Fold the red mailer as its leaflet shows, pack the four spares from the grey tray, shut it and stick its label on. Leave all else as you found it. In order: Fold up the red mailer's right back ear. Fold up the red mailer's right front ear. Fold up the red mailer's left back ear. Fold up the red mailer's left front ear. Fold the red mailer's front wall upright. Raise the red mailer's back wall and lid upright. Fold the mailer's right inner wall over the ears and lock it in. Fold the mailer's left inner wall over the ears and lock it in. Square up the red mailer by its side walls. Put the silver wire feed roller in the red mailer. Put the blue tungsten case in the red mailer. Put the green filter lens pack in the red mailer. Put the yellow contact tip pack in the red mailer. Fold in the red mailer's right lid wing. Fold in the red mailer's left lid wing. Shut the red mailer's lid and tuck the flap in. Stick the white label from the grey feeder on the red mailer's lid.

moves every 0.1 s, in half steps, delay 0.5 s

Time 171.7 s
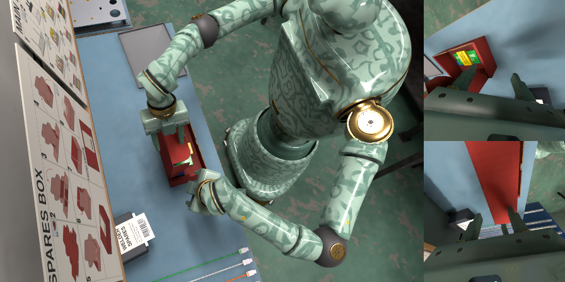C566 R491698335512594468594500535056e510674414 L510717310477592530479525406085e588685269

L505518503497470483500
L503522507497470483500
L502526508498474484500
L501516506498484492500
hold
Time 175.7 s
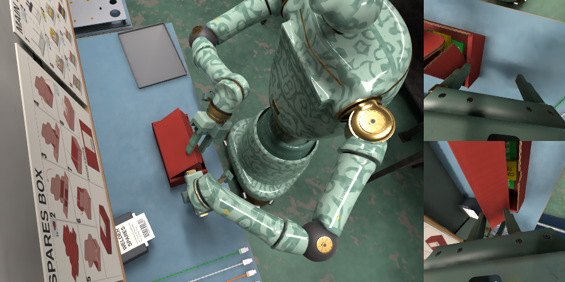C566 R508714337458574448575561527038e512701429 L510731309491597522533523409100e582685272

R508524503501500496500
R514524505508500477508
R516524506513500466500
R516526506515498464500
R513528506513498463500
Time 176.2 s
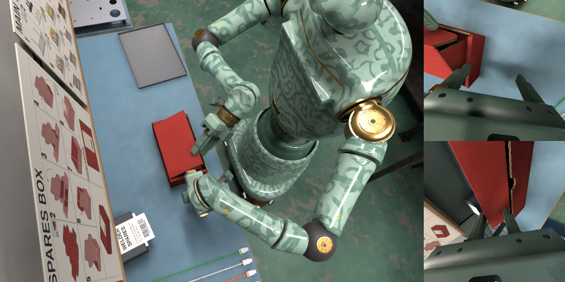C566 R511720338444561443561576522039e515707432 L510731309491597522533523409100e582685272

R511530505514500461500 L501520498
R505530503515500464500 L501500498
R502528501514500468490 L501478498
R500526500510500478490 L502462494
R502522501505500489492 L505458486
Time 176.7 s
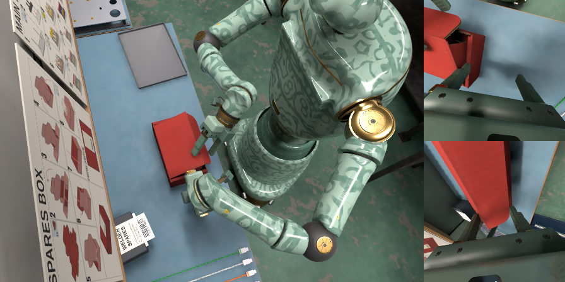C566 R515725339459575448575560527066e516709432 L510731309491597521533523409100e582685272

R502514501502500494500 L508462481
R501506503 L506466480
R497470508 L505468482
R494432513 L507468483
R497440512e483468493 L507478490
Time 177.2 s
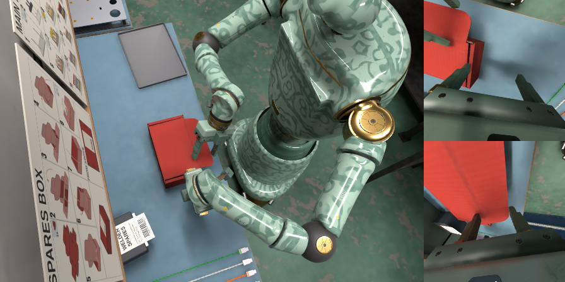C566 R516730340477586455586539532063e516708431 L510725308492598518534520408100e581682271

R501478506
hold
hold
hold
hold
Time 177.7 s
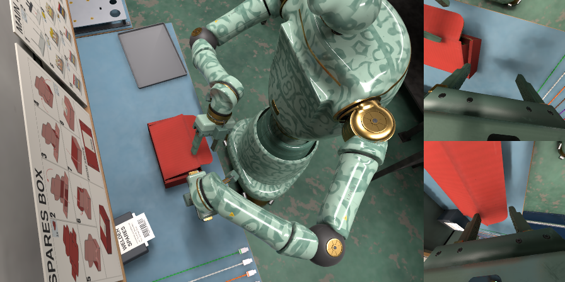C566 R515721342479587455587538532062e513704430 L512716303493598518534519408100e583676269

hold
R500502500
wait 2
R504480498502500494494
R504456493505500489500
R503446492507500486500
R499446494506500484500
R494446494506500484500
R490448493506502484500
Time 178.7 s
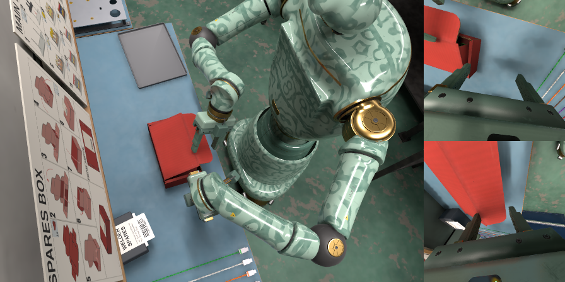C566 R516721342479587455587537532062e513703430 L512716303493598518534519408100e583676269

R486450493505502486500e493456481
R483450493505500486500e495458482
R482448495506500484500e497454483
R482452495506500487500
R491470496503500492500
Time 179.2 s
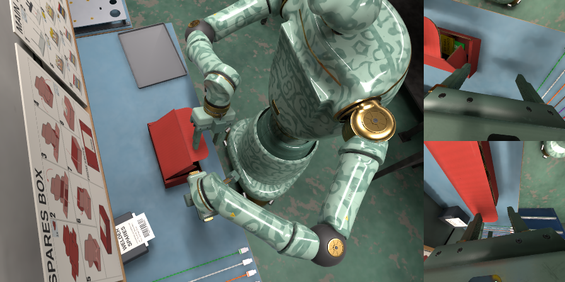C566 R516707340491591460591524534056e509690425 L512716303493598518534519408100e583676269

hold
hold
hold
L500498500
R500504500500500500494 L500498500499502502497
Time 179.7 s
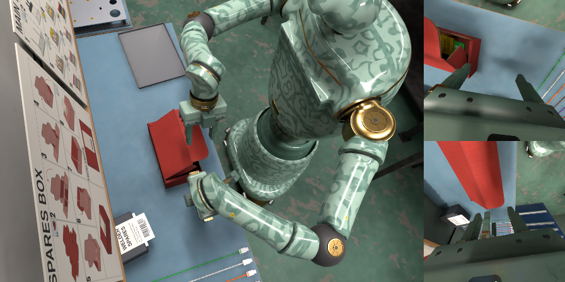C566 R511694338503594465594510534056e508678420 L512716303493598518534519408100e583676269

R494522498501500496500 L497500501496512509500e506514499
R488542497503500492500 L496500502492522519495
R484552494505500489500 L493500503492526523500
R484548494504500491500 L493498503490528525496
R492530497502500494500 L496500502489528524500
L495500504489526524497
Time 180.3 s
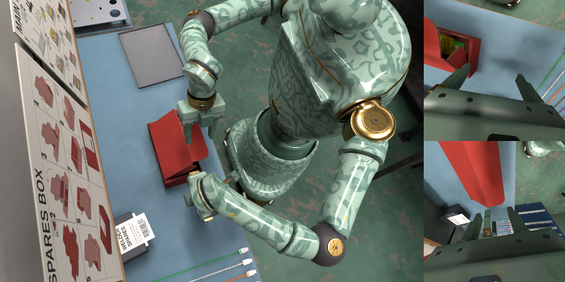C566 R510693338504594465594508534050e508677420 L512716303492598517533519408099e583676269

L495498504492526523500
L493498503490528525497
L493498503490528525500
L495498504490528525496
L496498507492528523500
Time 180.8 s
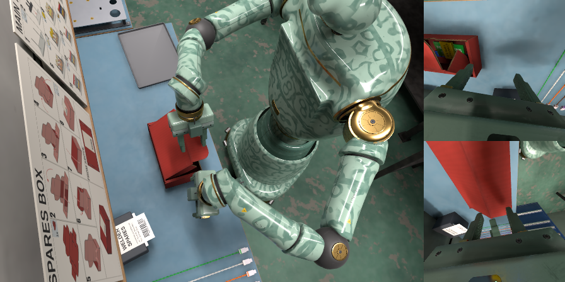C566 R507704337512594468594500534050e509684419 L510717303476596512507515401090e587681268

L495498504492526523497
L495498504490526525500
L496498507490528525497
L496496507490528525500
L494496506490526525497
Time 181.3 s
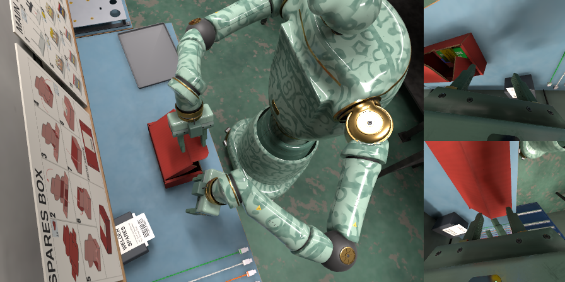C566 R507704337512594468594500534050e509684419 L509716304458590512479504402080e594685267

L497498505489526524500
L497498505490528522496
L497496505492528523500
L497496508490526525497
L497498508490528525500
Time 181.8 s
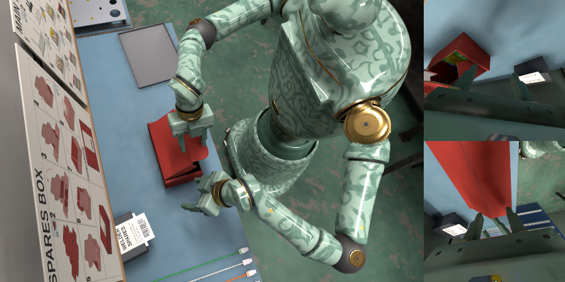C566 R507704337512594468594500534050e509684419 L507716306443580517456488411074e602688266

L498498506490528525497
L498498506490528525500
L497496508490526525496
L497496508492526523500
L499496509490528522497
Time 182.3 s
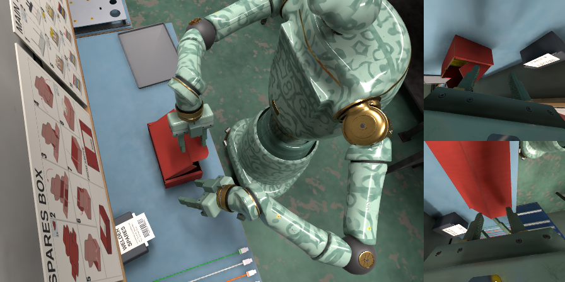C566 R507704337512594468594500534050e509684419 L506715307431568526440468427064e609690265

L500498507489528524500
L501496510490528525500
L497498519491524520500
L492498530493518514500
L486500546493512507500
